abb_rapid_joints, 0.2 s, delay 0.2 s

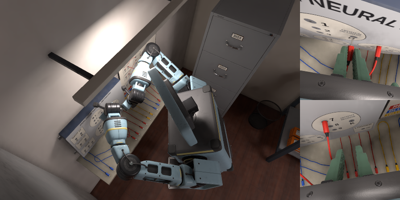R joints 148 39 -105 127 -96 91 -64, 465 -187 284, 44 -23 -87, -51 -86 -3, 22. L joints 135 4 -95 79 -91 67 -131, 575 -105 295, 39 -30 -87, -51 -86 7, 11. Torso joints 399. Base. Camera 290 449 1346, 1 -54 -84, -100 -3 1
T_ROB_R: MoveAbsJ [148.2,38.8,-105.2,126.8,-95.9,91.3,-63.7], vmax, fine, tool0;
T_ROB_R: g_MoveTo 22.5;
T_ROB_L: MoveAbsJ [134.6,4.0,-94.5,79.2,-91.1,66.9,-131.4], vmax, fine, tool0;
T_ROB_L: g_MoveTo 11.5;
Set_torso [399.1];
Set_base [0.0,0.0,0.0];

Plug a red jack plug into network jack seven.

T_ROB_R: MoveAbsJ [148.1,38.8,-105.2,126.7,-95.9,91.2,-63.8], vmax, fine, tool0;
T_ROB_L: MoveAbsJ [134.1,2.8,-94.5,76.7,-90.9,66.8,-132.8], vmax, fine, tool0;
T_ROB_L: g_MoveTo 0.0;
